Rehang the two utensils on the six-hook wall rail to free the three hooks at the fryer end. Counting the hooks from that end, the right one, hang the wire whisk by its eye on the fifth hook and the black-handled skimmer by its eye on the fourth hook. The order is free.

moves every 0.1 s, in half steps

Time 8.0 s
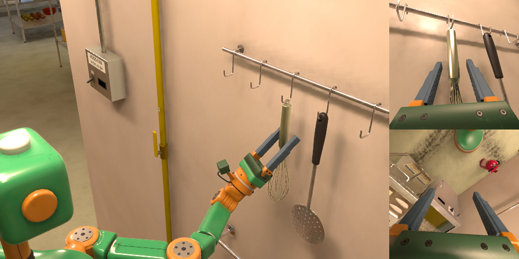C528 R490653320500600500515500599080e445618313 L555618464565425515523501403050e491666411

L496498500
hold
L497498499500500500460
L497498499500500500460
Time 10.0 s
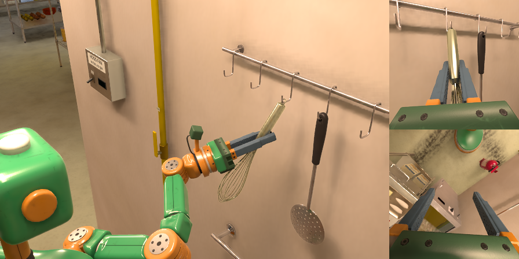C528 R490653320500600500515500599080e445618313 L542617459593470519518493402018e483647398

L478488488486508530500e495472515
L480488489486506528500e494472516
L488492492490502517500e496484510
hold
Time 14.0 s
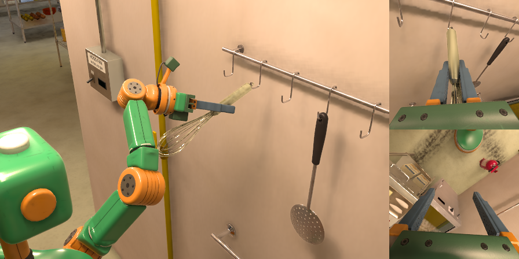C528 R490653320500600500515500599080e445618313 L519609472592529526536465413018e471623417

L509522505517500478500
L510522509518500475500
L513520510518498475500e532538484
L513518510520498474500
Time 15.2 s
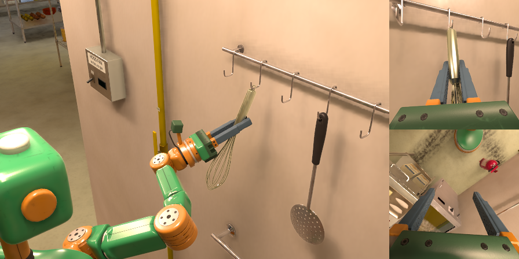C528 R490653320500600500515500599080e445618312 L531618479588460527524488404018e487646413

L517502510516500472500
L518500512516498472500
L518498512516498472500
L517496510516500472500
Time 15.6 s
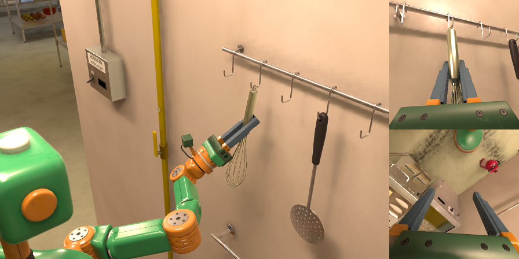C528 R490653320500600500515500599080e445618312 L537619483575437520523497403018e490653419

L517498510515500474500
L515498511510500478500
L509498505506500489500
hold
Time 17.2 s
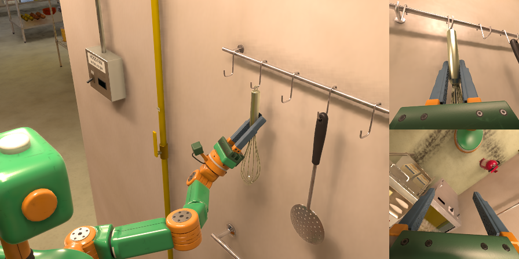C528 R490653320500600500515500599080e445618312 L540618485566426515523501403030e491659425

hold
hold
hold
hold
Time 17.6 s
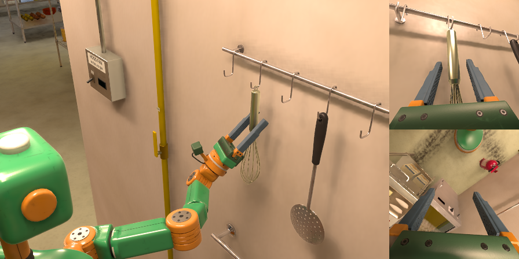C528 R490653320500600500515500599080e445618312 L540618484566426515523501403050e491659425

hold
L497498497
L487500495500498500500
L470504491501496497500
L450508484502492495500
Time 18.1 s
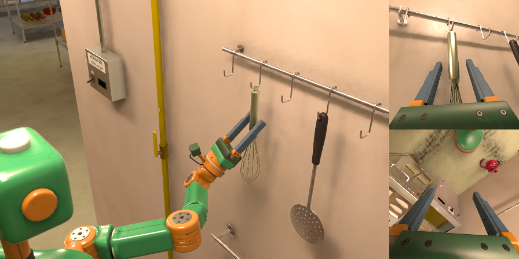C528 R490653320500600500515500599080e445618312 L537619484565426516525501403050e491659424

L430512477502490495500
L444518459502488495500
L488522436504486494500e495506431
L528522421503486492500
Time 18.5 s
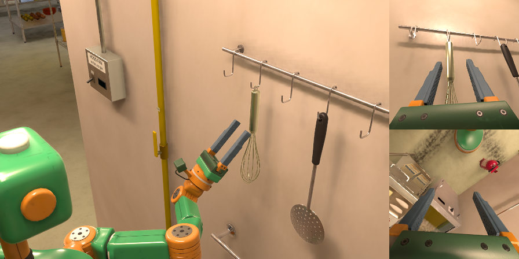C528 R489653320500600500515500599080e445618313 L528623476561424521534501406050e491660413

L548520419503486492500
L554520421504486494500
L553522424502484495500
L552522426502484495500
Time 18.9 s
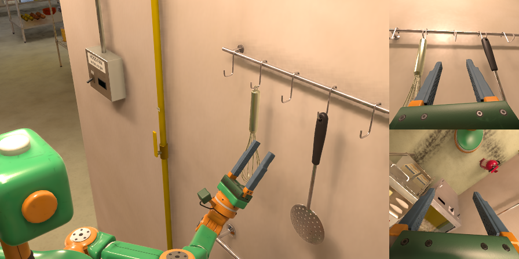C528 R490654320500600500515500599080e445619313 L540628458554420526545501411050e487663398

L552520426503486497500e492502482
L552520428503486497500e498498494
L549516432503488497500e501506502
L540514444503490497500
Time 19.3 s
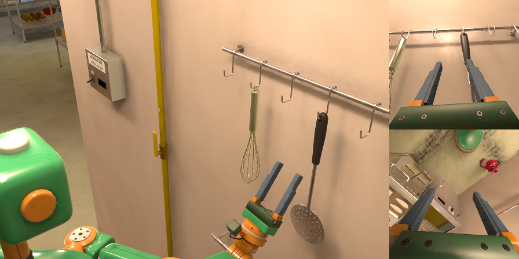C528 R489653320500600500515500599080e445618313 L552632443547417531555499417050e485664395

L527510461504492498500
L514506477
L503500492
hold
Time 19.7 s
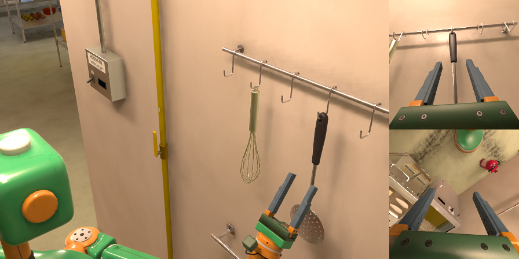C528 R490654320500600500515500599080e445618313 L556633437544416532558500419050e486666396

hold
hold
hold
hold
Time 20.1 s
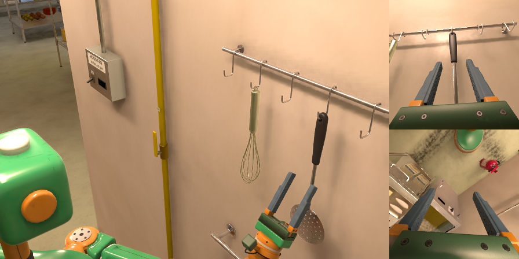C528 R490653320500600500515500599080e445618313 L556633437545416532558500419050e486666396

L496500502
L497500503
hold
hold
hold
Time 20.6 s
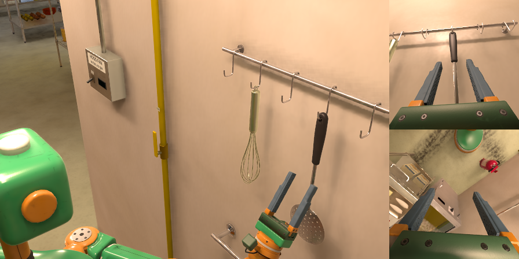C528 R489653320500600500515500599080e445618313 L557633437545416532558500419050e486666397

L505496507
L517490515
L527488523
L533486527
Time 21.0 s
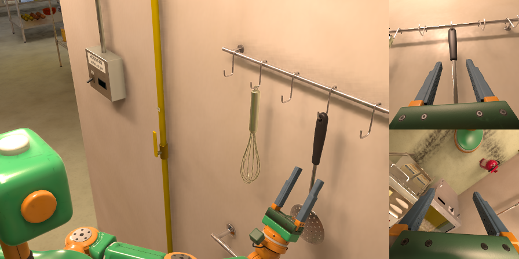C528 R489653320500600500515500599080e445618313 L561631441544416532558500419050e489667402

L527486523
L518490516
hold
hold
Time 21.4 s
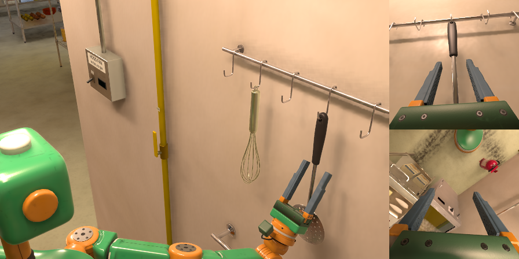C528 R490653320500600500515500599080e445618313 L565630444544416532558500419050e491668410

L495498498
hold
L496498500
hold
hold
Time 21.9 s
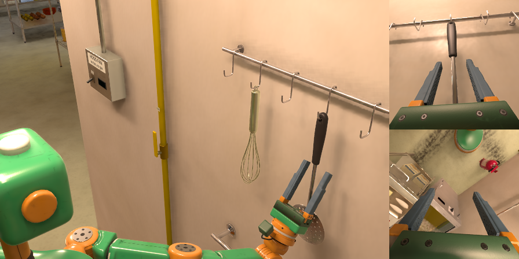C528 R490653320500600500515500599080e445618313 L566629444544416532558500419050e491668411

L491498499
hold
hold
L494498500
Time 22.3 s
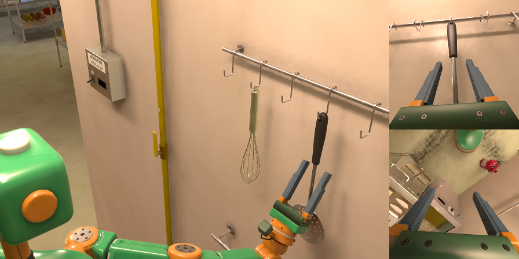C528 R490653320500600500515500599080e445618313 L565629444545416532558500419050e490668410

hold
hold
L494500500502500499460
L494500500502500499460
L496498500500500500460
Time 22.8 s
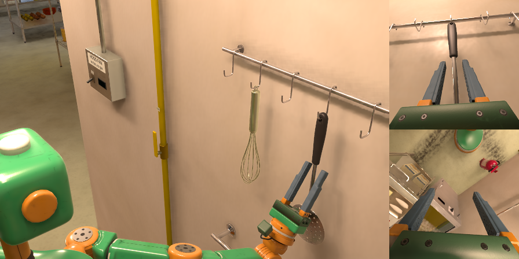C528 R490653320500600500515500599080e445618313 L565629444544416531558501419023e491668410

L495498498500500500477
L493498499
hold
hold
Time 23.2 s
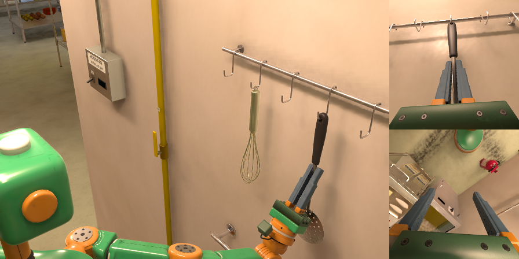C528 R490653320500600500515500599080e445618313 L565629444544416531558501419008e491668410

hold
L488498503504500505500
L479494507508500510500
L473492509511500515500
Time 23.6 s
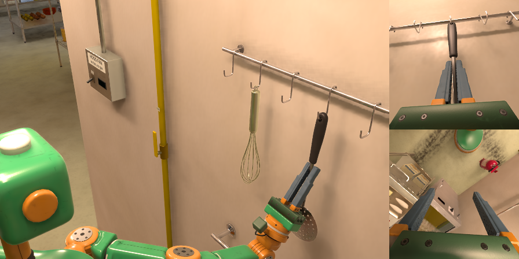C528 R490653320500600500515500599080e445618313 L563629445550418527558508419008e490666406

L472492510513500516500
L469492513514500518500
L469492515516500522500
L470492517516500522500
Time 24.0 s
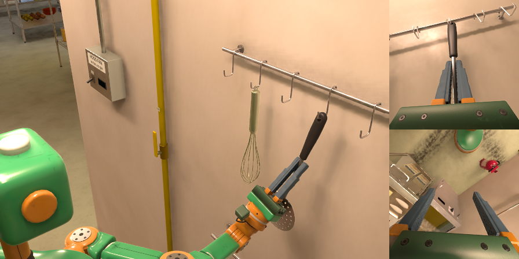C528 R489653320500600500515500599080e445618313 L558628448563425518554526420008e487663399

L470490517513502521500
L471488514511502521500e496478495
L472488512511502521500
L473488509512504523500
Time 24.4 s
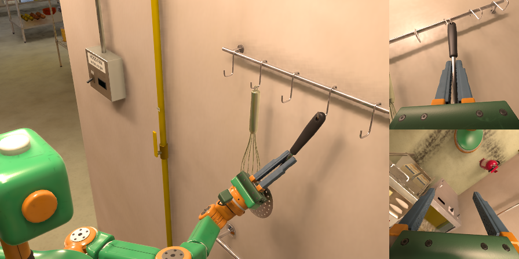C528 R490653320500600500515500599080e445619313 L552626451576436510546542422008e486660398

L475486508512504523500
L475484508509504522500
L474484506506504524500
L476484504504506524500
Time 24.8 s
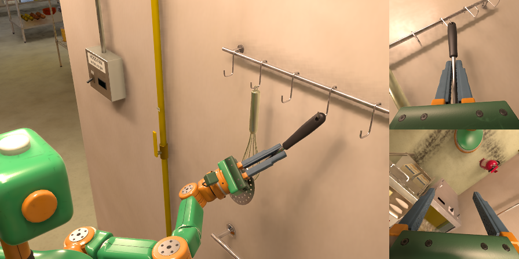C528 R490653320500600500515500599080e445619313 L547624452587451505534554423008e486654399

L477482503502506525500
L477482501500506526500
L475482497497506525500
L476482495494506526500
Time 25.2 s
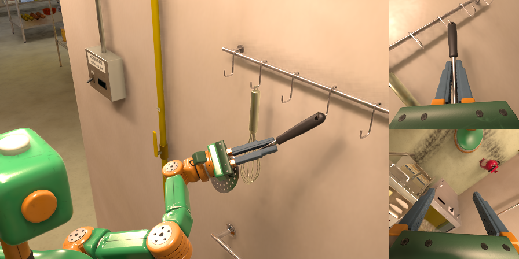C528 R490653320500600500515500599080e445619313 L543620452595470501519558421008e485647401

L478482494491504525500
L483488496494502516500
hold
hold
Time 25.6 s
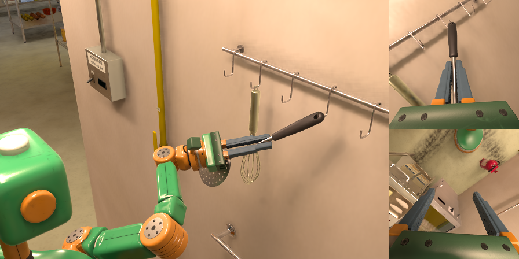C528 R489653320500600500515500599080e445619313 L540618452598480500512556418008e482641402

hold
L497500499500500500500
hold
L492494497496502506500
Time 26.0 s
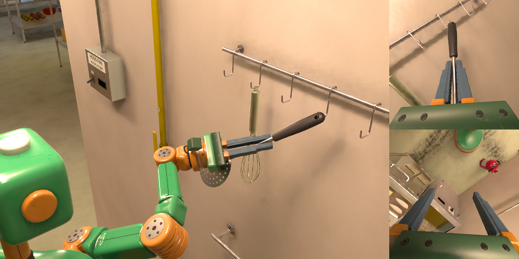C528 R490653320500600500515500599080e445619313 L540618452598480500512556418008e482642402

L486488493488506518500
L482484493480508526500
L482486493476508525500
L483488490473508522500
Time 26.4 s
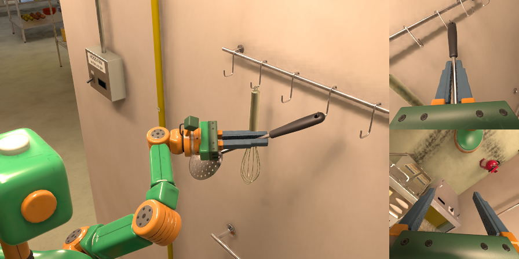C528 R489653320500600500515500599080e445619313 L537616450600498496497543410008e479635404

L485486489472506521500
L486484486473506522500
L483482485473504524500
L482478488476502525500
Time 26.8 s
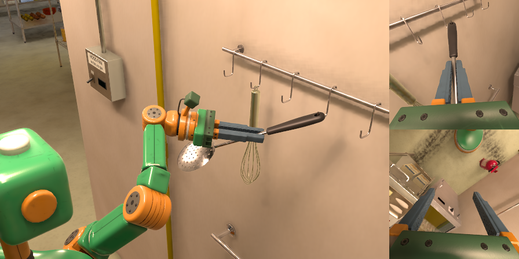C528 R490654320500600500515500599080e445619313 L534612448598515491488521403008e474628407

L482474488476502525500
L483474490477500523500
L485474491480500519500
L491476493486502512500
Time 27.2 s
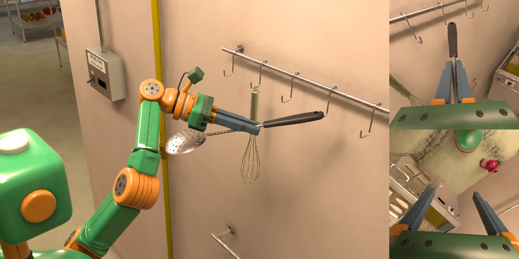C528 R489653320500600500515500599080e445619313 L531607446594531487485503401008e469622414

L494482496491502504500
L497486497494500496500
L499490498498500490500
L496488500500498489500
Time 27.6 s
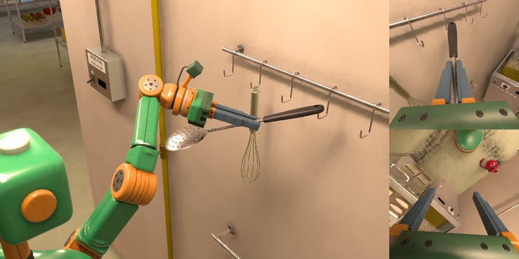C528 R490653320500600500515500599080e445619313 L532604446595527486485500401008e468621416

L486484502498496490500
L471484514500492494500
L455492538501488497500
L446498553500484500500
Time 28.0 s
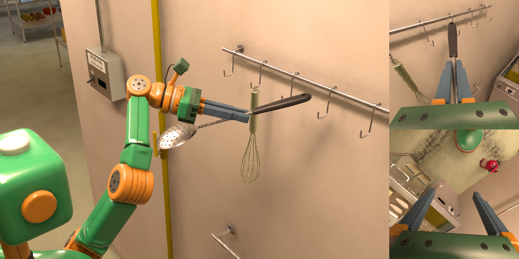C528 R490654320500600500515500599080e445619313 L525602451597523492492500400008e466620415

L446502557500482500500
L455506549500484500500
L471510534500490500500
L485510517501494502500
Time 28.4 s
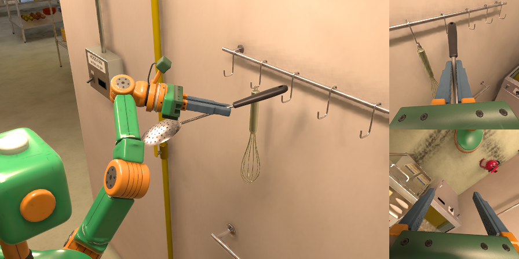C528 R489653320500600500515500599080e445619313 L517603460597523501501500400008e465619417

hold
hold
hold
hold
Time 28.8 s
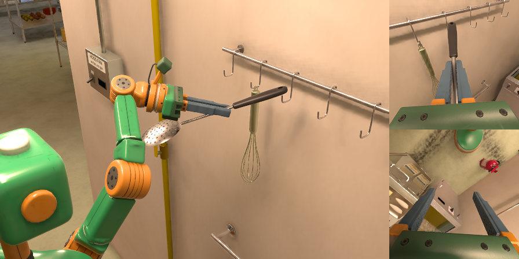C528 R490654320500600500515500599080e445619313 L517604460597524502502500400008e465619417

hold
hold
hold
L499500498
hold
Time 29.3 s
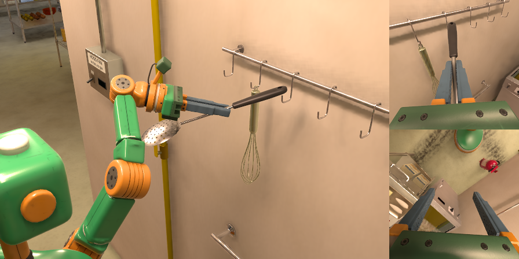C528 R489653320500600500515500599080e445619313 L517604461597524502502500400008e465619417

hold
hold
L495500498499500503500
L493502499499500507500
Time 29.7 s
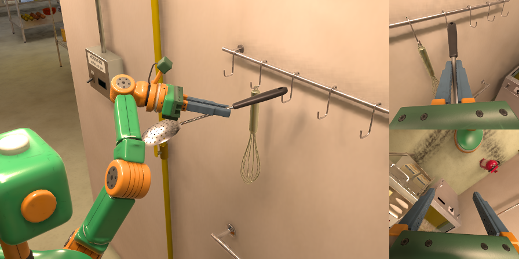C528 R489653320500600500515500599080e445619313 L517604460597525502502500400008e465619417

L493504499499500509500
L496504500501500508500
L497506499500500506500e495496498
L497510499503500501500e495496489
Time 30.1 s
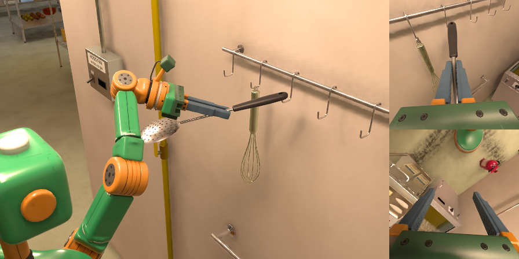C528 R490653320500600500515500599080e445619313 L517606460595530502502500400008e464618419

L498514501507500497500e503502481
L501520502512500493500e510508476
L504526505517498484500
L509528507521498478500
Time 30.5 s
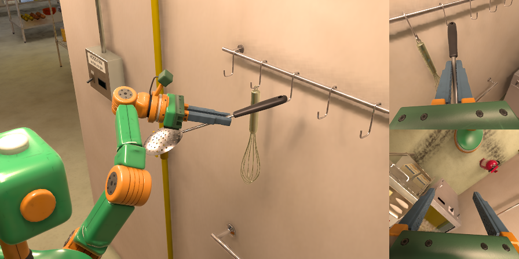C528 R489653320500600500515500599080e445619313 L518611461598520506504511401008e466620413

L513528510523498477500
L511526511523498477500
L509522511525496477500
L511520511526494478500
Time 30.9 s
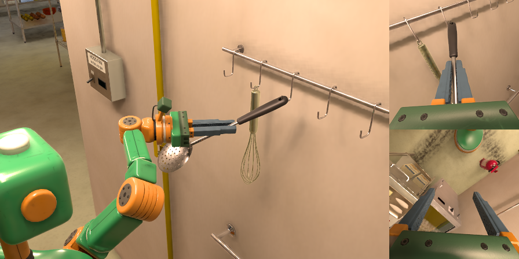C528 R490653320500600500515500599080e445618313 L522616464600500510510528404008e471625409

L512518508526492478500
L512518508523490477500
L516518506520492474500
L517518504515494474500
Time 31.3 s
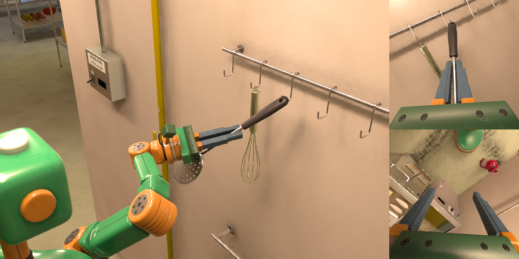C528 R489653320500600500515500599080e445618313 L526620466597479515522540411008e477631407

L519518503511494474500
L519518503506494474500
L520518500504492472500
L520516496501492471500
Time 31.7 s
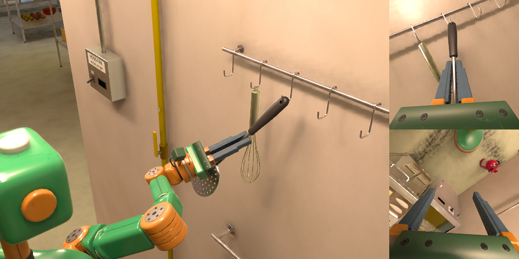C528 R490653320500600500515500599080e445618313 L531624466589459519536539415008e482638406

L519514494501492471500
L521512493499492472500
L521510493495494474500e507524491
L521510493495494474500e506520493
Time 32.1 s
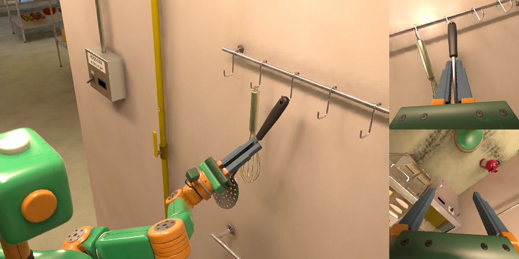C528 R490653320500600500515500599080e445618313 L536627465577442524548529417008e485645403

L523510493494494474500
L523508493494496474500
L525506492494496474500
L526506494494496474500
